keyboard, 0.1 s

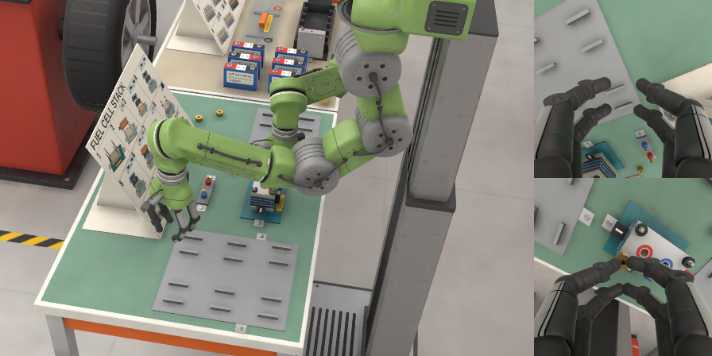R 87 1196 1296, -2 100 -1, -41 0 91, 5, tips 16 -9 145, 18 12 145, -18 5 144, -18 -6 144. L -151 1187 1129, -3 100 -1, -83 -2 56, 28, tips 18 22 147, 18 -22 147, -18 -22 147, -18 22 146. Base. Camera 1296, 3 67 74, 100 -5 0

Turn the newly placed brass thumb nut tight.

R> d1 e1 x5
